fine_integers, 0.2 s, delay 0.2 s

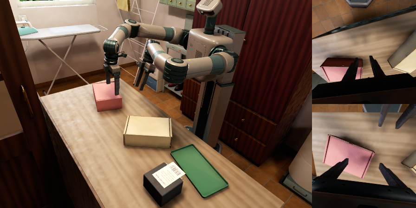R 697 -2 145, 1 -8 -100, -15 99 -9, 122. L 538 34 142, 34 5 -94, -15 99 0, 44. Base. Camera 930 1097 767, -37 -75 -55, -91 40 6
69652,-163,14454,-2363,31252,-1340,12162,53810,3378,14248,-2108,27841,324,4370,0,0,0

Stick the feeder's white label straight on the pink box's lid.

69806,-264,14276,-2352,31268,-1322,12162,53962,3314,14117,-2113,27861,334,4370,-2909,-249,1036
